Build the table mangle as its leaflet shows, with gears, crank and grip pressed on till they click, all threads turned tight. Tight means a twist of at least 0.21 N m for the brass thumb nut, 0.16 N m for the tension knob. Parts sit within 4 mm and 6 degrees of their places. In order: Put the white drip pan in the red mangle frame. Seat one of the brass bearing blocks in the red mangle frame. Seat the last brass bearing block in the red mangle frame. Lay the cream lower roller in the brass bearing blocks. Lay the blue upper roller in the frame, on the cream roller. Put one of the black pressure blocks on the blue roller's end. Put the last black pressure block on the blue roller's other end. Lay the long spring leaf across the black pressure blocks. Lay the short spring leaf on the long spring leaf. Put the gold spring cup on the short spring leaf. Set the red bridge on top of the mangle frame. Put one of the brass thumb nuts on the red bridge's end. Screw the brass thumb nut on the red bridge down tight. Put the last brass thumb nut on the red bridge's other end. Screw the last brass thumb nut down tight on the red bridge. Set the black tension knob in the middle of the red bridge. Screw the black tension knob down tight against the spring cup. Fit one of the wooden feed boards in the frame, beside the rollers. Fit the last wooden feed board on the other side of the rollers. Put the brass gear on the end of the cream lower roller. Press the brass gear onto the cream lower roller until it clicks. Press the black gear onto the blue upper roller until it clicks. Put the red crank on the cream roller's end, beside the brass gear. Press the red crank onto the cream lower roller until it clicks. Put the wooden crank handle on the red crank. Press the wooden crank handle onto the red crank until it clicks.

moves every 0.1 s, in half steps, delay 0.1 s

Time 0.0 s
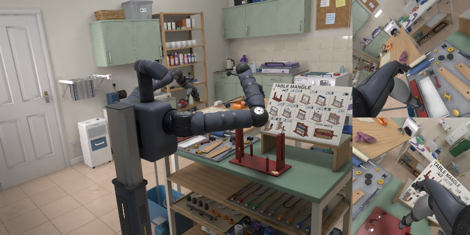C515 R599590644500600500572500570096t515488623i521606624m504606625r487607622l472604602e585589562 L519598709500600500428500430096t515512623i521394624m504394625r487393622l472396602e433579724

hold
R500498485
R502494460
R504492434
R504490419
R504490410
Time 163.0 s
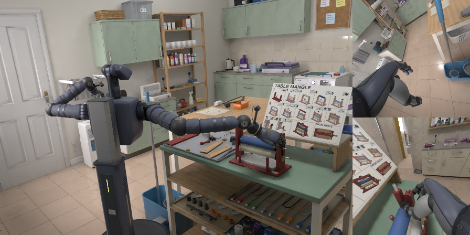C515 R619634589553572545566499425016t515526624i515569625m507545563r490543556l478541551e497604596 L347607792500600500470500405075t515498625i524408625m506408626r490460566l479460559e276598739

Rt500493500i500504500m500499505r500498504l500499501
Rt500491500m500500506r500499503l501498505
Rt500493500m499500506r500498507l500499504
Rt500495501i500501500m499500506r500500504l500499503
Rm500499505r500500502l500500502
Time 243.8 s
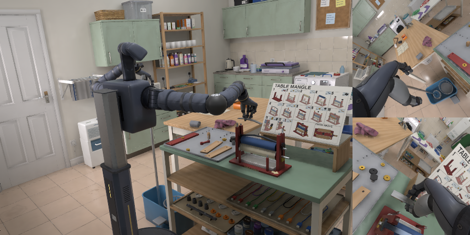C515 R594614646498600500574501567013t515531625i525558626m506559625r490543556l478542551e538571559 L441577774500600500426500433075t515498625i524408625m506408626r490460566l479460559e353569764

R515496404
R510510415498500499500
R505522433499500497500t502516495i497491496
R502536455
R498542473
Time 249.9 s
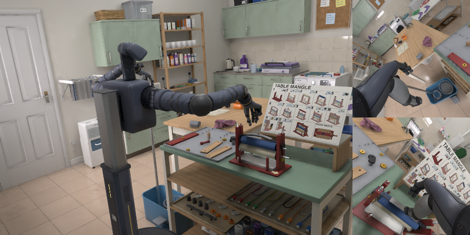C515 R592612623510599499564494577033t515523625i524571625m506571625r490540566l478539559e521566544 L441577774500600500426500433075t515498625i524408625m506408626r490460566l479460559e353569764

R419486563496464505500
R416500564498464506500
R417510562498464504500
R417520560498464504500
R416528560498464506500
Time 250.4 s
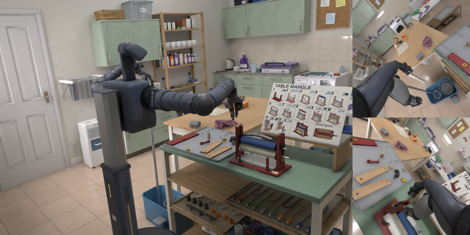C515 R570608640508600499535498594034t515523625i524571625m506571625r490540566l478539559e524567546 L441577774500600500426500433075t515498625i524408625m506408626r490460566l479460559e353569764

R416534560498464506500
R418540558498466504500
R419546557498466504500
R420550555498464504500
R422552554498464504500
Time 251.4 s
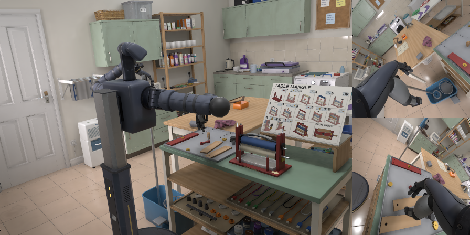C515 R526633669503600498469502595034t515523625i524571625m506571625r490540566l478539559e544577569 L441577774500600500426500433075t515498625i524408625m506408626r490460566l479460559e353569764

R435566546501464503500
R440564544501468503500
R449558537504470502500
R461554529504474502500
R473552521501478503500
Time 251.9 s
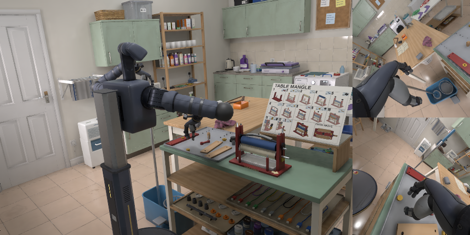C515 R510650681500600500441501581034t515523625i524571625m506571625r490540566l478539559e551588589 L441577774500600500426500433075t515498625i524408625m506408626r490460566l479460559e353569764

R484540513502486501500e503516529
R494518504502494501500e502502512
R500502500e499500502
hold
hold
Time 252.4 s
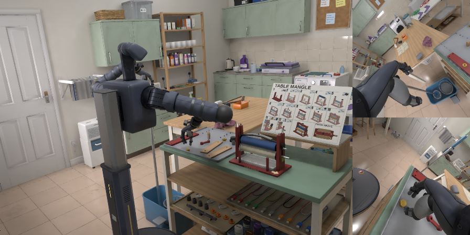C515 R506658684499600501432499573034t515523625i524571625m506571625r490540566l478539559e551593596 L441577774500600500426500433075t515498625i524408625m506408626r490460566l479460559e353569764

R500500500
R500504500
R500518500498500499500
R498534499
R498540499
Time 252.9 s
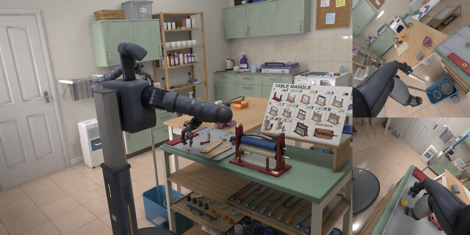C515 R506661684500600500432500573034t515523625i524571625m506571625r490540566l478539559e551593596 L441577774500600500426500433075t515498625i524408625m506408626r490460566l479460559e353569764

R500538500
R500530500501500498500
R498522499
hold
R500504500
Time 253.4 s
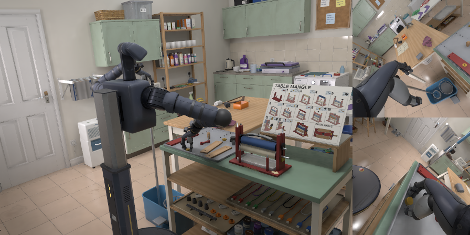C515 R505669684500600500432500574034t515522625i524571625m506571625r490540566l478539559e550598597 L441577774500600500426500433075t515498625i524408625m506408626r490460566l479460559e353569764

hold
Rt500506500i500496500m500495500
hold
Rt500507500i500496500m500495500
Rt500507499i500496500m500495500
Rt500507499i500496500m500495500
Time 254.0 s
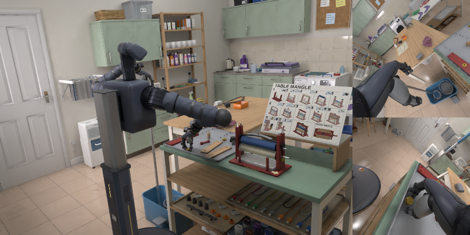C515 R506669684501600500432501574026t515526625i524567625m506566625r490540566l478539559e550598598 L441577774500600500426500433075t515498625i524408625m506408626r490460566l479460559e353569764

Rt500506499i500496500m500495500
R498502499t500505500i500496500m500495500
Rt500499500i500495500m501500500
Rt500503499i500499500m500499499
Rt501508498i499498499m500497498r500500499l501501499
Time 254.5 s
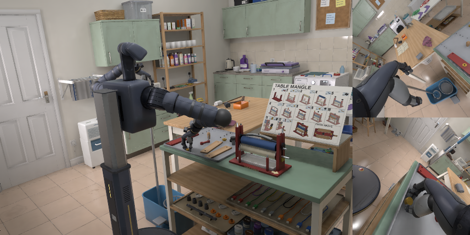C515 R505669684501600500432500573018t515529625i524562626m506562626r490540566l478539559e550598598 L441577774500600500426500433075t515498625i524408625m506408626r490460566l479460559e353569764

Rt502513497i499497499m500494498r500500497l501501497
Rt502513497i499496499
Ri499495499m500494498r500500497
Ri499494498r500500497l500500498
Rl500500498
Rr500500497l500501498
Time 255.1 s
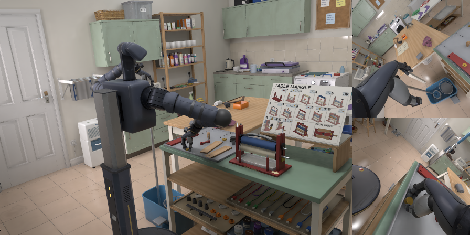C515 R505669684500600500432500573016t515531624i523562625m506561625r490540561l479540555e550598597 L441577774500600500426500433075t515498625i524408625m506408626r490460566l479460559e353569764

hold
R500494500r500501497l500501498
R500482500
R500462500
R500440500t500512497r499501498l500501498
R513428495500508500500
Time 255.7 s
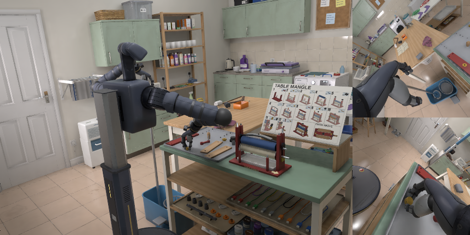C515 R505665684500600500432500573016t515531624i524562625m506561625r491541558l478541552e551596597 L441577774500600500426500433075t515498625i524408625m506408626r490460566l479460559e353569764

R539424486497520501500
R560428476497528501500r500502499
R573434468497528501500e493448436
R579438464497528501500
R579440462497528501500
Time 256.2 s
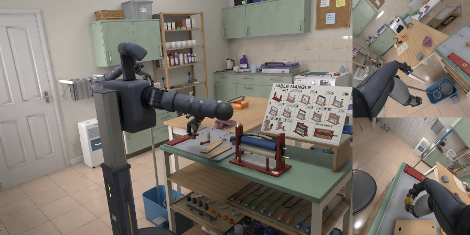C515 R517646680500600499446501584016t515531625i524562625m506561625r490543556l478542551e551585585 L441577774500600500426500433075t515498625i524408625m506408626r490460566l479460559e353569764

R578442460497526501500
R580444456496526498500
R579444453496526498500
R576444450498528499500
R575446447500528500500
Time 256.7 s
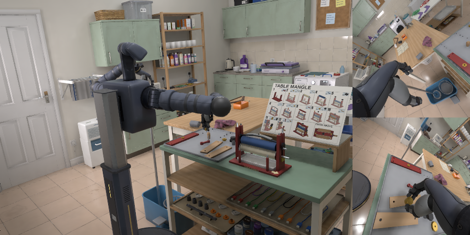C515 R538630668499600497469503595016t515531625i524562625m506561625r490543555l478542551e544576569 L441577774500600500426500433075t515498625i524408625m506408626r490460566l479460559e353569764

R576448445501528498500
R575450443499528497500
R574452440499528497500
R572454439501528498500
R573460436501530498500
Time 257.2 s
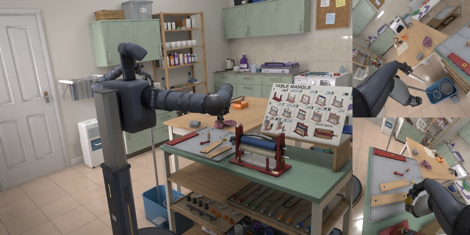C515 R559616653500600497495503600016t515531625i524562625m506561625r490543555l478542551e536570557 L441577774500600500426500433075t515498625i524408625m506408626r490460566l479460559e353569764

R573466431501530498500
R574470429501530498500
R575478428500530500500
R575488426500532500500
R573500427501532498500
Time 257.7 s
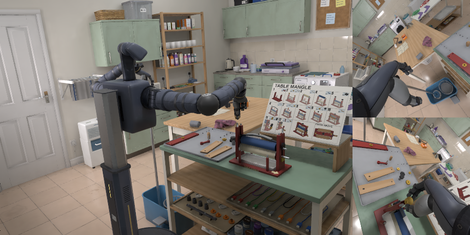C515 R579607635500600498523501597016t515531625i524562625m506561625r490543555l478542551e528568550 L441577774500600500426500433075t515498625i524408625m506408626r490460566l479460559e353569764

R572514429501530498500e488502488
R564526436500528500500e494504493
R552534450500522500500e497504497
R537540466501518498500
R523548477500514500500
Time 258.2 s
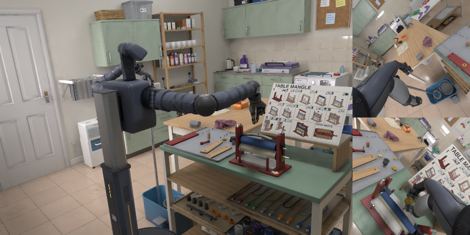C515 R597612618499600500548501588016t515531625i524562625m506561625r490543555l478542551e526568547 L441577774500600500426500433075t515498625i524408625m506408626r490460566l479460559e353569764

R512538488500508500500
R504518495
R500504500
hold
hold
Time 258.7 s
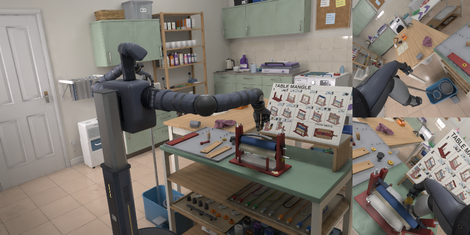C515 R601619614499600500554500584016t515531625i524562625m506561625r490543555l478542551e526568547 L441577774500600500426500433075t515498625i524408625m506408626r490460566l479460559e353569764

hold
hold
R499498502
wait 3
R500500500503500497500
R498502499507500494500
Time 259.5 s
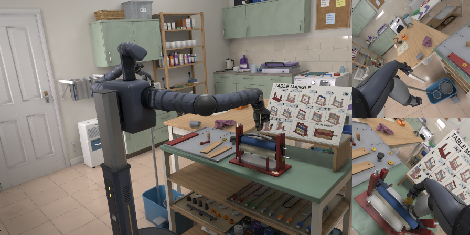C515 R601619615500600500554500584016t515531625i524562625m506561625r490543555l478542551e526568547 L441577774500600500426500433075t515498625i524408625m506408626r490460566l479460559e353569764

R496506498507500494500
R498508499
R500510500503500499500
R500512500t502512497i500495499
R500512500
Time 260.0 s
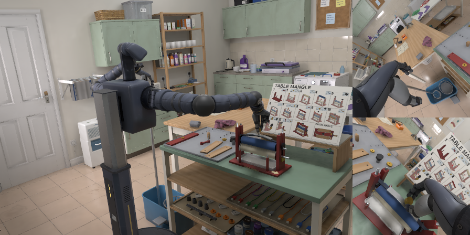C515 R600621615503600505554494584016t515531625i524562625m506561625r490543555l478542551e524567546 L441577774500600500426500433075t515498625i524408625m506408626r490460566l479460559e353569764

R500510500
R500510500
R498510499
R498510499
R500510500
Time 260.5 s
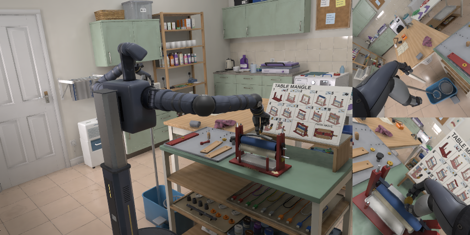C515 R600624615503600505554495584015t516531625i525563626m506561625r490543555l478542551e524567546 L441577774500600500426500433075t515498625i524408625m506408626r490460566l479460559e353569764

R500508500
R500504500
hold
hold
Rt500508498i499496499m500496499
Rt500503499i500499499m500498499
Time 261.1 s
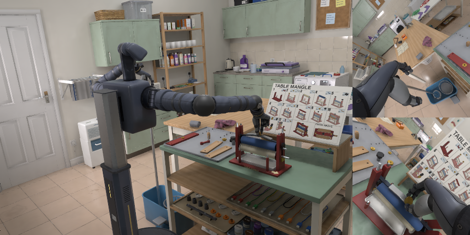C515 R600626615503600505554495584015t516531625i525563626m506561625r490543555l478542551e524568546 L441577774500600500426500433075t515498625i524408625m506408626r490460566l479460559e353569764

Rt500499500i500501500m500501500
Rt500498500i500502500m500502500
Rt500497500i500503500m500503500
Rt500496500i500504500m500504500
Rt500494500i500506500m500508500r500498504l500498504
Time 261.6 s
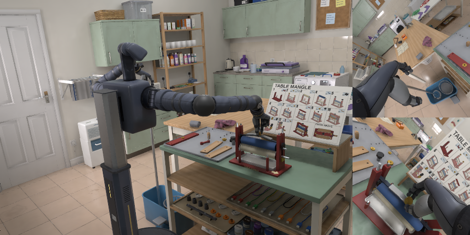C515 R600626615503600505554495584021t516529625i525565626m506563626r490543555l478542551e524568546 L441577774500600500426500433075t515498625i524408625m506408626r490460566l479460559e353569764

Ri499504500m500506500l500499503
Rt499498500r500498507l501498506
Rr500500504l500500503
Rr500500502l500500503
Rr500500502l500500502
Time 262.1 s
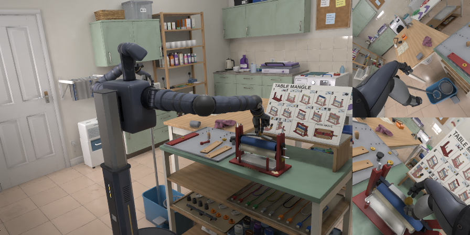C515 R600626615503600505554495584032t515523625i524570626m507570626r490541562l478540556e524568546 L441577774500600500426500433075t515498625i524408625m506408626r490460566l479460559e353569764

hold
Rr500500502
Rr500500502l501500501
R500496500
R500476500
R499454502t500497500i500503500m500503500r500499501l500499501
R490438513498494499500t500488500i500512500m500511500
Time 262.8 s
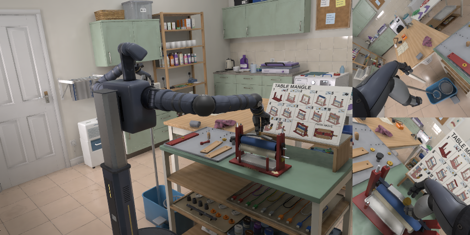C515 R601622615503600505554494584032t515523625i524570626m507570626r490541566l479540559e524567546 L441577774500600500426500433075t515498625i524408625m506408626r490460566l479460559e353569764

R477436527496486498500t500482500i500517500m500517500
R460446552494480499500i500514500
R445460572494476499500m500508499
R436478583494476499500
R431492586496478500500
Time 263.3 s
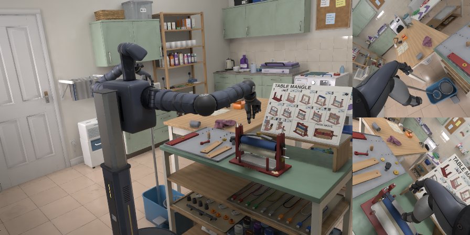C515 R591609627504600501540498592067t515506625i524588626m507588625r490540566l479539560e526567547 L441577774500600500426500433075t515498625i524408625m506408626r490460566l479460559e353569764

R431504586496480500500
R431510586496480500500
R431514584496478500500
R431518584498478499500
R431522584498480499500e540510543
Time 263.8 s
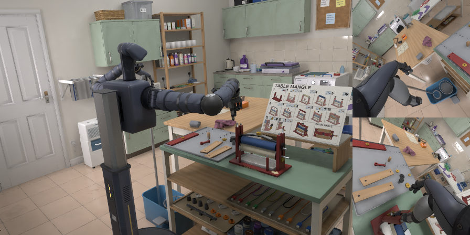C515 R572611650505600497521502598068t515505625i524588626m507589625r490540566l479539560e533569554 L441577774500600500426500433075t515498625i524408625m506408626r490460566l479460559e353569764

R431526584497480501500e543508551
R432528582497480501500e545510558
R435530581500478500500e541514561
R435532581500478500500e540518569
R435534581499478502500e539516576
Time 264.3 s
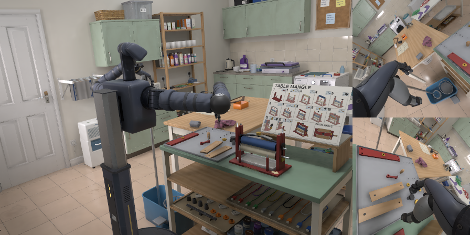C515 R553618672506600496501504600068t515505625i524588626m507589625r490540566l479539560e544573569 L441577774500600500426500433075t515498625i524408625m506408626r490460566l479460559e353569764

R433536580499478502500e536518583
R436536579499478502500e531524585
R436538579499478502500
R436542579502478501500
R436542579502478501500
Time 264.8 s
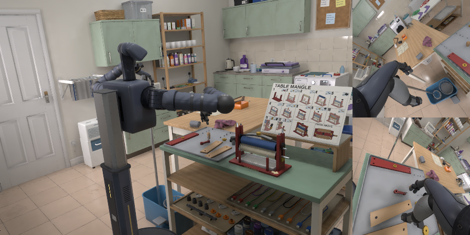C515 R535628693505600495480505598068t515505625i524588626m507589625r490540566l479539560e553579592 L441577774500600500426500433075t515498625i524408625m506408626r490460566l479460559e353569764

R438542578501478503500
R438542578501476503500
R438544578501476503500e494526595
R440544579503476503500
R440544579504474502500
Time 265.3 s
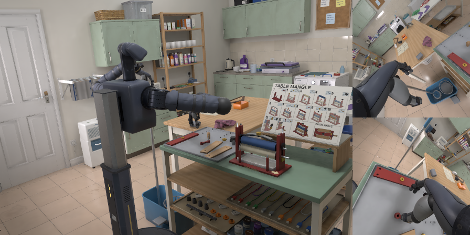C515 R518640715503600497459504591068t515505625i524588626m507589625r490540566l479539560e554587618 L441577774500600500426500433075t515498625i524408625m506408626r490460566l479460559e353569764

R441548577504474502500
R444548574503474503500
R451546564503476503500
R460542552503480503500
R470542539502482501500
